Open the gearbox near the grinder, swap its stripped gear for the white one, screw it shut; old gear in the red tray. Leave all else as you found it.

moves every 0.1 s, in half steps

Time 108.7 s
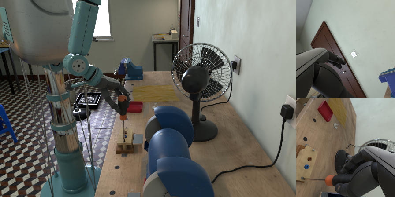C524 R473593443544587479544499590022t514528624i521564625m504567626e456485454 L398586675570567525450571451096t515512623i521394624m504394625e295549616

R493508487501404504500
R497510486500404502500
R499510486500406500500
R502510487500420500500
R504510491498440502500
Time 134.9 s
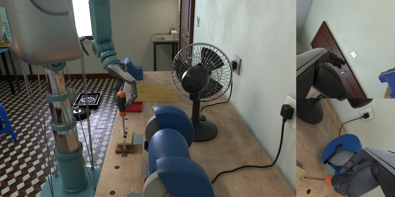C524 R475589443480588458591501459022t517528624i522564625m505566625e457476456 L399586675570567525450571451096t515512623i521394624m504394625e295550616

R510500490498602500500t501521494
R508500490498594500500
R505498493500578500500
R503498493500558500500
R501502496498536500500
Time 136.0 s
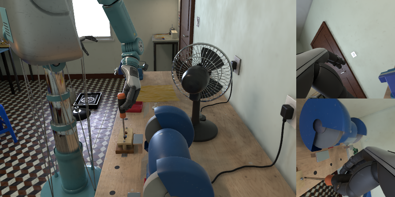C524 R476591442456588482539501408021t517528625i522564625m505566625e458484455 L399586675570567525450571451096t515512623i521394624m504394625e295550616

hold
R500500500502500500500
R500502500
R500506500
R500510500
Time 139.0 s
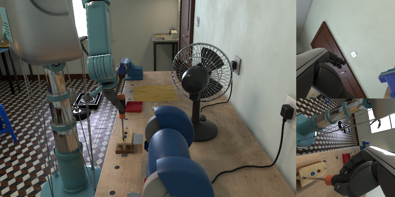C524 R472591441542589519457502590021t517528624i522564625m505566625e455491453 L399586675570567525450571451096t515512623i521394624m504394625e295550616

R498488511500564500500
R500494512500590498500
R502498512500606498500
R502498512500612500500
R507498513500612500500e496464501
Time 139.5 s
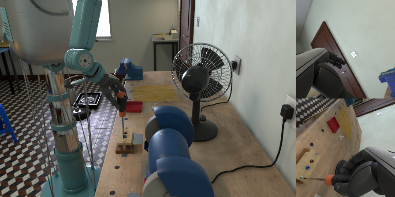C524 R473589443542588480540502592021t517528624i522564625m505566625e457481455 L399586675570567525450571451096t515512623i521394624m504394625e295550616

R510498510500612500500
R512498508500610500500
R511500506500606500500
R513500503500602498500
R512498500498602498500
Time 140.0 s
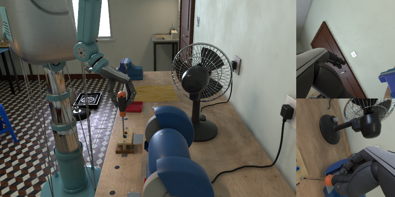C524 R475589444506588454599502516021t517528624i522564625m505566625e456475455 L399586675570567525450571451096t515512623i521394624m504394625e295549616

R511498496498602500500t500520494
R511500494500604500500
R511498492500602500500
R509498492500596500500
R506498491498588500500
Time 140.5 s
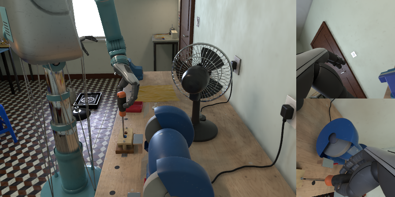C524 R476589443466588468571502430022t516528624i522564625m505566625e457478455 L399586675570567525450571451096t515512623i521394624m504394625e295549616

R503500493498570500500
R501500496500550500500
R499504496500528500500
R502506498
R500506500
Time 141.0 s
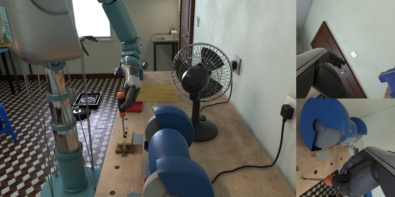C524 R476590442456588484538502408022t516528624i522564625m505566625e457483455 L399586675570567525450571451096t515512623i521394624m504394625e295549616

hold
hold
hold
R500500498
R500502498498500498500
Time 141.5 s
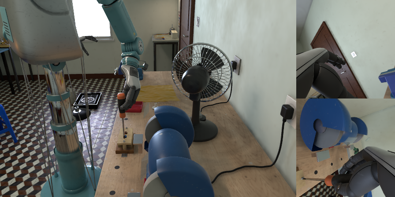C524 R476591442456588483538502408022t516528624i522564625m505566625e458483455 L399586675570567525450571451096t515512623i521394624m504394625e295549616

R500506498
R500508500
R500512500
R500514500500498500500
R500510502500492500500
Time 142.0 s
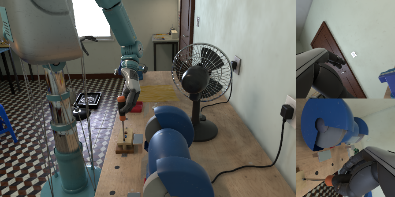C524 R476593442457588482539500408022t515528624i522564625m505566625e458486455 L399586675570567525450571451096t515512623i521394624m504394625e295549616

R499504504500484500500
R497502505500462500500
R497504505500438500500
R493504507500418502500t503520494m500492497
R490502510502406502500
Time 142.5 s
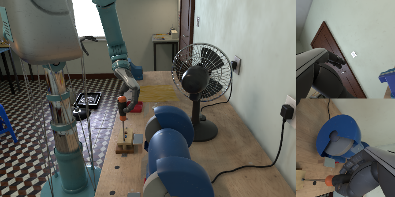C524 R476593442468588465574500433022t514528624i522564625m505567625e457483455 L399586675570567525450571451096t515512623i521394624m504394625e295549616

R487502509502400502500
R485502507500398502500
R485504505500398502500
R484504501502398502500
R485502499502398502500
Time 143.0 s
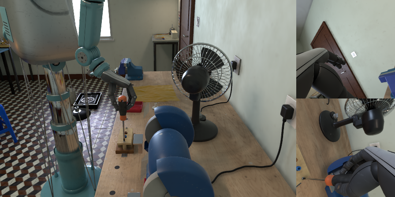C524 R475593443509588453598501520022t515528624i522564625m504566625e457480455 L399586675570567525450571451096t515512623i521394624m504394625e295549616

R485502495502400502500
R486504493500400502500
R488504490500398502500
R489504488500398502500
R491504487500398502500
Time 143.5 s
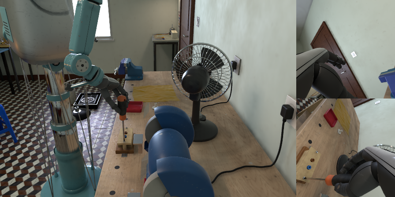C524 R473593443544588484533501594021t516528624i522564625m504566625e456485454 L399586675570567525450571451096t515512623i521394624m504394625e295549616

R495504487500398502500
R499504486500402500500
R502504487500414500500
R502500489500432500500
R503490493498460500500
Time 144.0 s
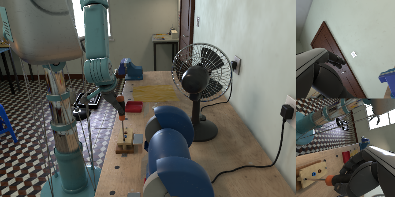C524 R472593441543589519458501591021t516528624i522564625m504566625e454494453 L399586675570567525450571451096t515512623i521394624m504394625e295549616

R504480499498490500500
R503478505500522500500
R500484508500548500500
R498490511500578498500
R500496512500600498500
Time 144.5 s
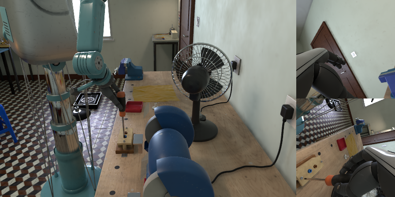C524 R472589442546588504489501599021t516528624i522564625m504566625e456486454 L399586675570567525450571451096t515512623i521394624m504394625e295549616

R502498512500610500500
R507498513500612500500
R509498513500612500500
R510500510500612498500
R511500506500608498500
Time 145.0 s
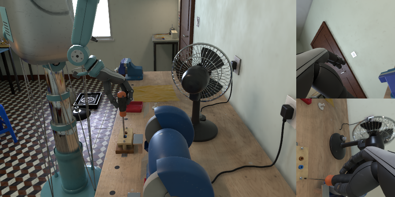C524 R474589443523588459586501551021t516528624i522564625m504566625e457477455 L399586675570567525450571451096t515512623i521394624m504394625e295549616

R511498502500604500500
R512498500500602500500
R512498500500602500500
R513498495498602498500
R513500493498604498500
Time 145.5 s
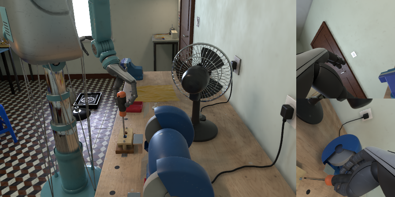C524 R475589443481588457592501460021t516528624i522564625m504566625e457476455 L399586675570567525450571451096t515512623i521394624m504394625e295549616

R511500492498600500500
R508498490500592500500
R504498491500578500500
R503500493500560500500
R499502496500540500500
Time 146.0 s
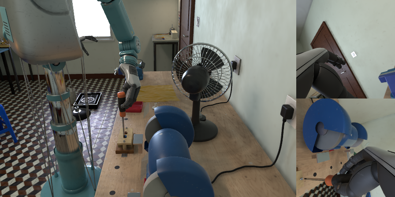C524 R476589442457588481543501410021t516528624i522564625m504566625e457481455 L399586675570567525450571451096t515512623i521394624m504394625e295549616

R500506498498518500500
R500508500
R500504500
hold
hold
hold
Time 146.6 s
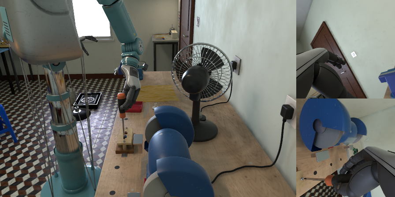C524 R476591442456588482539501408021t516528624i522564625m504566625e458484455 L399586675570567525450571451096t515512623i521394624m504394625e295549616

R500504500502500500500
R500508500
R500512500
R500514500
R498510502500492500500
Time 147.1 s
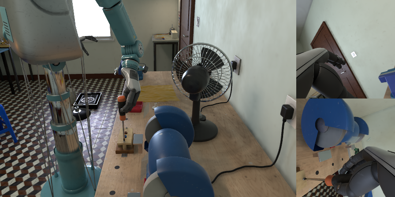C524 R476593442456588482539501408021t516528624i522564625m504566625e458486455 L399586675570567525450571451096t515512623i521394624m504394625e295549616

R498504502500480500500
R497502505500458500500
R495502507500438500500
R491502508500420500500
R491502508502406500500
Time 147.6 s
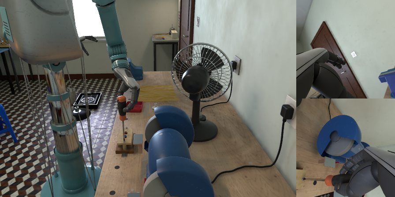C524 R476593443472588462581501441021t516528624i522564625m504566625e458482455 L399586675570567525450571451096t515512623i521394624m504394625e295549616

R489502508502400502500
R487502507500400502500
R486502503500400500500
R486502501502400500500
R485502497502400502500
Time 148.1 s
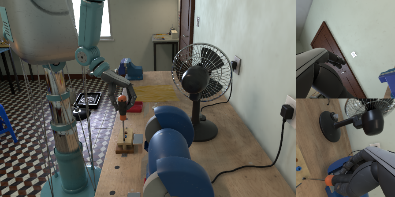C524 R474593443513588455596501530021t516528624i522564625m504566625e457479455 L399586675570567525450571451096t515512623i521394624m504394625e295549616

R485502495500398502500
R486502493500398502500
R490502492500400502500
R492504489500400500500
R493504487500400500500
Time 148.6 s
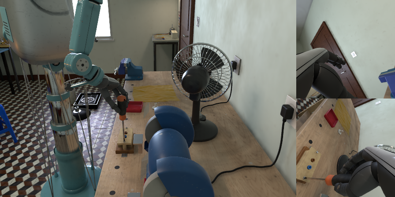C524 R472593442544588483532502595021t516528624i522564625m504566625e456484454 L399586675570567525450571451096t515512623i521394624m504394625e295549616

R495502487500400502500
R502502487500402502500
R503502487500414500500
R504502491500432500500
R503502495500462500500
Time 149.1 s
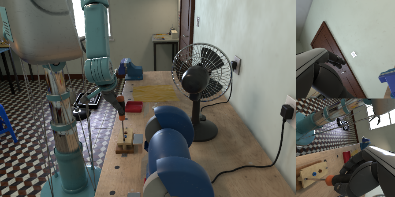C524 R472593441543589517461501592021t516528624i522564625m504566625e454493453 L399586675570567525450571451096t515512623i521394624m504394625e295549616

hold
R504502501500498498500
R505502503
hold
hold
R505490503
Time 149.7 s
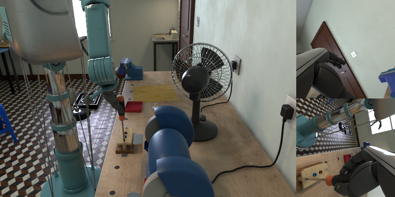C524 R472593441542589519456502590021t516528624i522564625m504566625e454494453 L399586675570567525450571451096t515512623i521394624m504394625e295549616

R503478504500504500500
R503478505500524500500t500520494m500494498
R500484508502548498500
R500490510502578498500
R503496514500600500500
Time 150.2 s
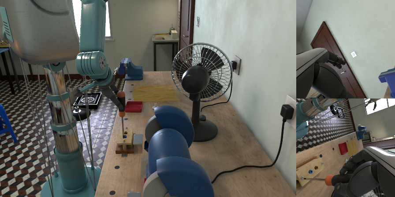C524 R472589442546589504489501599022t515528624i522564625m504566625e456486454 L399586675570567525450571451096t515512623i521394624m504394625e295549616

R503498514500610500500
R505498513500612498500
R508498511500612500500
R510500510500612500500
R511500506500608500500
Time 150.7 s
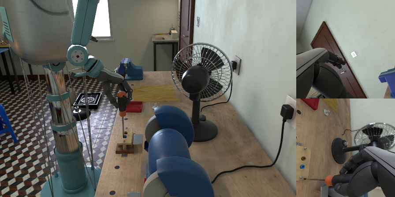C524 R474589443527589462580502560022t515528624i522564625m504566625e457477455 L399586675570567525450571451096t515512623i521394624m504394625e295549616

R513498503500604500500
R513498502500602498500
R512498498498602498500
R511500496498604500500
R513500493500604500500
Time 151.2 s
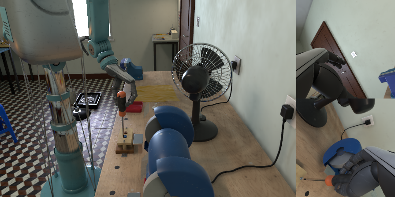C524 R475589443484588456595501468022t515528624i522564625m504566625e457475456 L399586675570567525450571451096t515512623i521394624m504394625e295549616

R511498492500598500500
R508498490498592500500
R505500493498580500500
R503500493500560500500
R501500496500538500500
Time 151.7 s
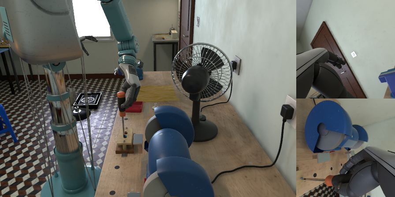C524 R476589442459588478549501413022t515528624i522564625m504566625e458481455 L399586675570567525450571451096t515512623i521394624m504394625e295549616

R500504498500518500500
R498508498
hold
hold
hold
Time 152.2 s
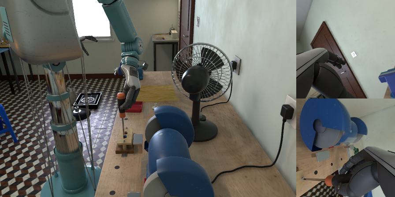C524 R476590442456588483538502408022t515528624i522564625m504566625e458483455 L399586675570567525450571451096t515512623i521394624m504394625e295549616

R500504500
R502508498
R502514498
R500516500498498498500
R498510502498492498500
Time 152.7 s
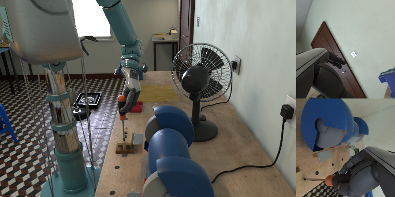C524 R476593442456588483539501408022t515528624i522564625m504566625e458486455 L399586675570567525450571451096t515512623i521394624m504394625e295549616

R499502504500480500500t503520494i498488497m501492498
R497502505502460500500
R495504505502442500500
R494504509500430502500
R492504510500422502500
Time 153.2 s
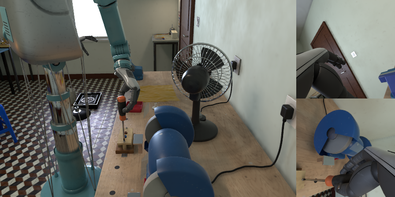C524 R476593442465588469567500426022t515528624i520564626m505566626e458482455 L399586675570567525450571451096t515512623i521394624m504394625e295549616

R489504508502418500500
R489502506502416500500
R489504504500418502500
R488504502500418502500
R488504500502416502500
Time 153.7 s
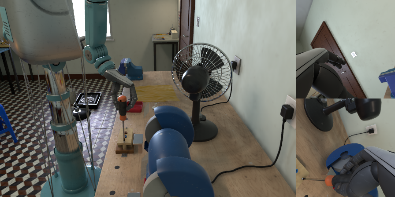C524 R475593443496588453600501492022t515528624i520564626m505566626e457479455 L399586675570567525450571451096t515512623i521394624m504394625e295549616

R488504500502422502500
R490504500500452502500
R494504499500482502500
hold
hold
